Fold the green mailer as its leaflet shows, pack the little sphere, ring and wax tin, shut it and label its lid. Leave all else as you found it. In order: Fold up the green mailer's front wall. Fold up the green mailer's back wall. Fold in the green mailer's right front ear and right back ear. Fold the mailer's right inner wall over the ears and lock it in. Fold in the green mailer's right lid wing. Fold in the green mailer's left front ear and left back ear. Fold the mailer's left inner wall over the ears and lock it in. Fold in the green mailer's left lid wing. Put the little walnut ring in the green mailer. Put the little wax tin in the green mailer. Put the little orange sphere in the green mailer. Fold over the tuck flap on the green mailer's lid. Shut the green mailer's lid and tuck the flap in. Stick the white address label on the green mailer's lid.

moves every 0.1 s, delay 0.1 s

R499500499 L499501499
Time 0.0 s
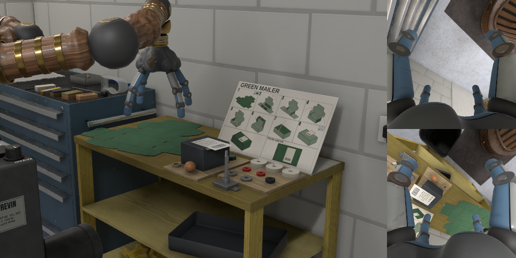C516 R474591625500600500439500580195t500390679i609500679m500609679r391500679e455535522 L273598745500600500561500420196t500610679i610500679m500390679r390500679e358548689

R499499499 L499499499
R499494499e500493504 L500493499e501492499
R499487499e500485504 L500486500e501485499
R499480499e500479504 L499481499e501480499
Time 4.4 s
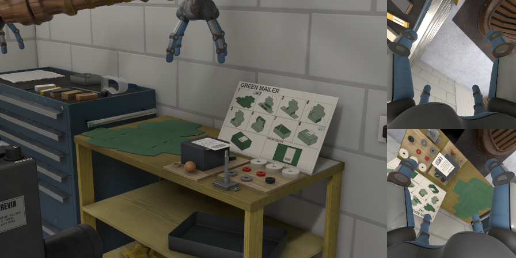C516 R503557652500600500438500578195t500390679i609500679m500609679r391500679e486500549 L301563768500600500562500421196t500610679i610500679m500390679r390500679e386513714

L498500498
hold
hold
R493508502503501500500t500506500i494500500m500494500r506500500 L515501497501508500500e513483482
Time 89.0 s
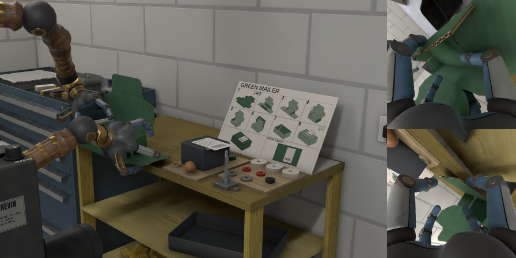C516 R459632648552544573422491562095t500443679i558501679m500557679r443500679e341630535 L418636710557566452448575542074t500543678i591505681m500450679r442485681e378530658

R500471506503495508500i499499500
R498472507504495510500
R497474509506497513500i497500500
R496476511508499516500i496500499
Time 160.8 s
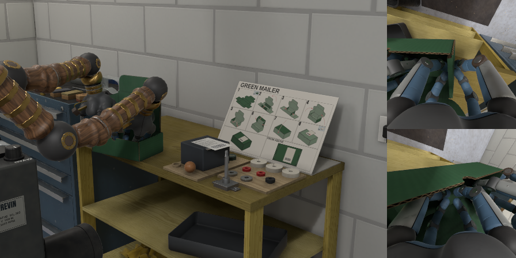C516 R439642690458580544486447583016t500484677i520500678m500519679r480500679e407606577 L419640701515599506403515480012t500519674i512498670m502488671r485505673e369568600

L502501498498500497500i482505488
Rt500479509 L502500498498500497500t500478485r527493480
L501500498498500497500i482506488m496522485r527492480
L501500499498500497500
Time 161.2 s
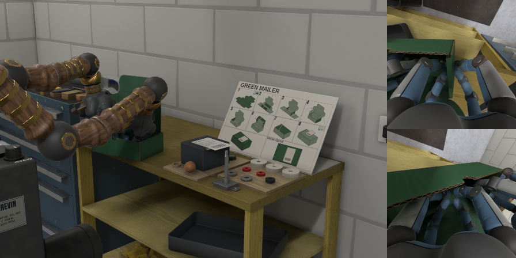C516 R439642690458580544486447583016t500484677i520500678m500519679r480500679e407606577 L419640701516599504403517480012t500518674i512498670m502488671r485505673e369567600

Rt500478509 L501500499498501497500i482508488m495522484
L500499499497501496500
L499499500497500496500t500478484i482509488r528491479
Rt500477509 L499499500497500496500
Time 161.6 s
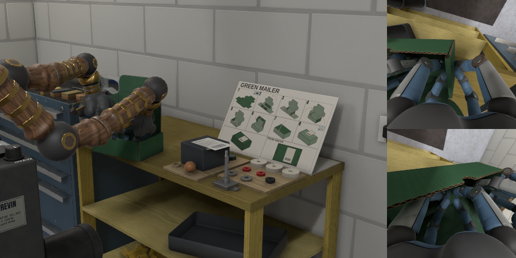C516 R439642690458579544486446583016t500484677i520500678m500519679r481500679e407606577 L418640701520598502404520481012t500518674i513498671m502487672r485505673e370567601

L499498500i482510488m494522484r528490479
Rt500477510 L498498501498501497500
Rt500477510 L498498501498501497500i482512487m493523483
Rt500476510 L498497501498500497500t500481487i486513491m492519487r524489482
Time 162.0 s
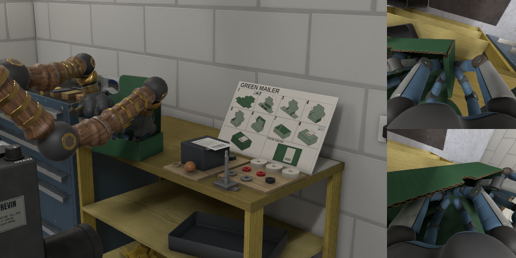C516 R439641690458579544486446583016t500484677i520500678m500519679r481500679e407606577 L418640701523597500404522481011t500517673i513498672m502487672r486505673e370567602

L497497501498500497500t500485490i492514494m492514491r519488486
Lt500482488i488514492m491517488r523488483
L497497501499500498500t500480486i484515488m491521484r526488480
Rt500475509 L498497501499500498500t500478484i481515486m491524482r528487478
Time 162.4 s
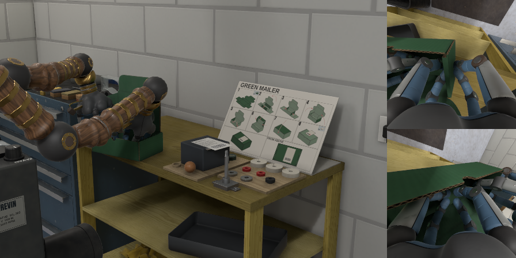C516 R439641690458579544486446583016t500484677i520500678m500519679r481500679e407606577 L418640701525597499405524481012t500517673i514498672m502486673r486505673e370567602

hold
Li481516487r528486478
Rt500474510 Lm490524482
Li481517486
Li482518486r528485477
R496511499t500473510 L498499500500501501500
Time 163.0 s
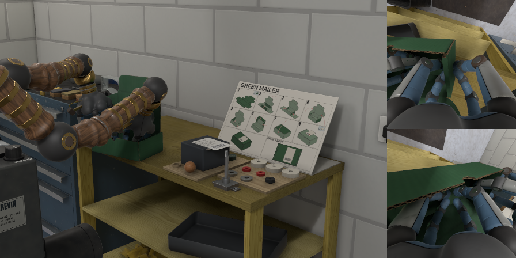C516 R439642690458579544486446583016t500484677i520500678m500519679r481500679e407606577 L418640701525597499405525480011t500517673i514498672m503486673r486505673e370567602

L499501500501500502500i482519486m489524481r529484477
R497512499 L499503500502500503500
L499505500502500503500i482520486m488524481
R497513500t500472510 L499506500502500503500
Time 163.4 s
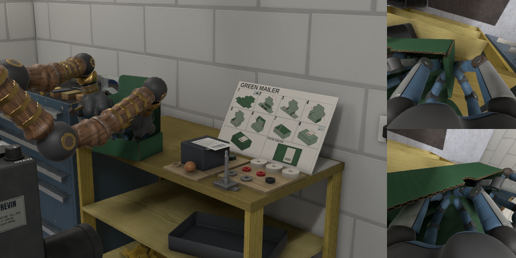C516 R439642690458579545486446583016t500484676i520500678m500519679r481500679e407606577 L418640701521598502404521481010t500516673i514498672m502487672r486505672e370568602

L499508500501501503500t500478484i483521487r528483477
R497513500t500471511r499500500 L499510500501501503500
L499512500501500503500i484522488m488523482
R497514500t500470511 L499513499502500504500
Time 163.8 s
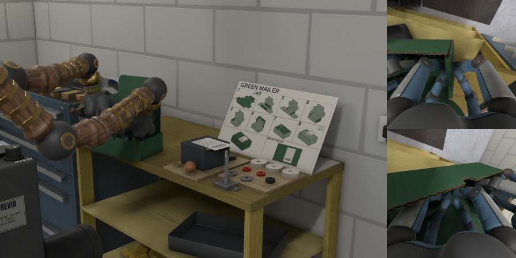C516 R439642690458579545486446583015t500484676i520500678m500519679r481501678e407606577 L418640701516599505403517482010t500516673i514498671m502487672r487504672e369569601

L499514499501501503500t500483488i475502481m498526480r526496480e500502501
Rt500469512r499499501 L499514500500501502500
L499514500
Rt500468512r498499501 Lt500483489i477503483m498525482
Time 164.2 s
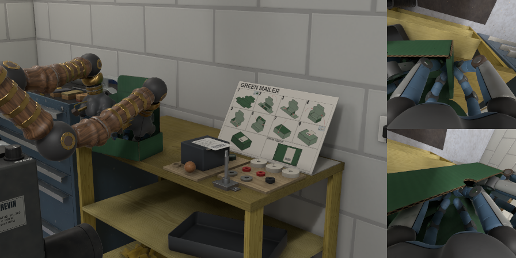C516 R439642690458579545486446583015t500485676i520500678m500519679r481501678e407606577 L418641701512599508402513482009t500516672i513497670m502487671r487505671e369569601

hold
Rt500468512r498498501 L499512500t500489493i484502490m498517489r517496489
Rt500467512 L500508500t500497499i496501498m500505498r504499498
L500505500t500501500i501500500m500499500r499500500
L500503499t500501500i501500500r499500500
Rt500466512r497498501 L500502499m500499500r499500500
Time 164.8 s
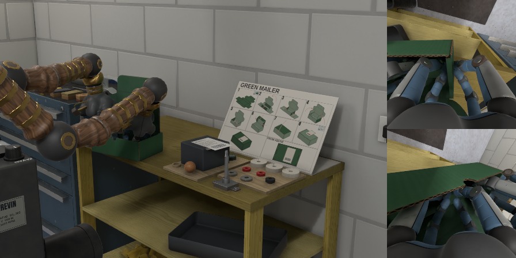C516 R439642690458579544486446583015t500484676i520500678m500519679r481500678e407606577 L418640701512599507402513483012t500517673i514497671m503486672r486505672e369569601

hold
L500502499
Lt500499499r500499499
Rt500466512 L500501499
Rt500465512r497498502 L500500499r500498499
L500496500500499501500
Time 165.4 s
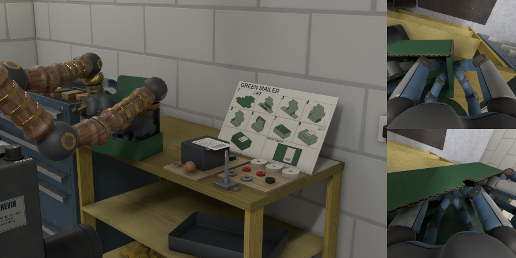C516 R439642690458579544486446583016t500484676i520500678m500519679r481500678e407606577 L418640701512599507402513482015t500519673i515497671m503484672r485506671e369569600

L499487501500498503500t500498498
L497479501500497502500
Rt500465513r497499502 L494474502499499496500m500501499r501499500e507483498
L489470504496501488500t500498499r501500500
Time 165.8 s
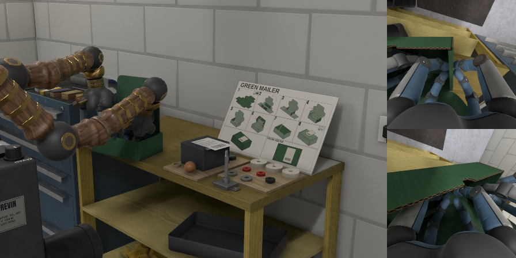C516 R439642690458579545486446583016t500484676i520500678m500519679r481500679e407606577 L418633701510599508403511480016t500518672i516496672m503483673r485504671e370567600

L482467507493503480500i497501498m499503498
L475466513491504475500t500499501r500501500
Rr497499501 L467466524490506474500t500506504i506501503m499494503r492499504e517477540
L464469533489506476500t500509506i510502506m499490506r489497506e519473560
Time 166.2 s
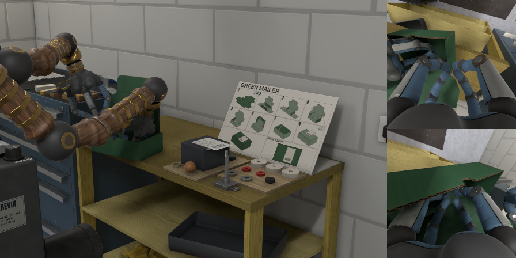C516 R439641690458579545486446583016t500484677i520500678m500519679r480500679e407606577 L410618705540592497410539482013t500517672i515497671m502485671r485505671e373559602

L472472535488503480500t500510505i512502506m498488506r488496506e519459569
Rt500465511 L486476534486500485500t500507503i509502505m499491504r492497504e516444572
Rr497500501 L506480534481497492500r495498502e508447572
L521484535477496497500t500502501i503501501m500497501e498462572
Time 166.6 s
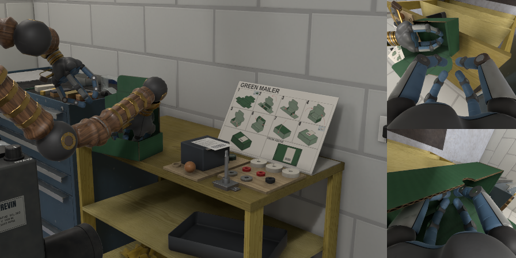C516 R439642690458579545486446583016t500484677i520500678m500519679r480500679e407606577 L402605719563575480423558474035t500528678i527500678m501473677r473501678e381542629

L520489528482497500500t500501501i502500501e494477554
L508496514492498500500r499500501
L501500502
Lm499499501
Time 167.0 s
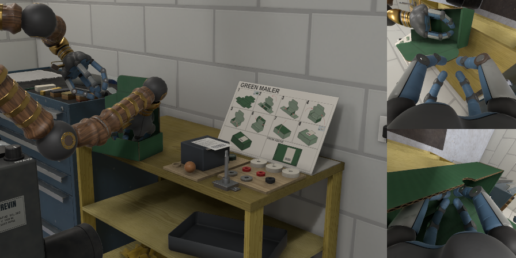C516 R439642690458579544486446583016t500483677i520500678m500519679r480500679e407606577 L409601728564569467424551460039t500529679i529500679m501471678r471500679e380531650

Rr498500501 L500501499500500500500
hold
Rt500465512
hold
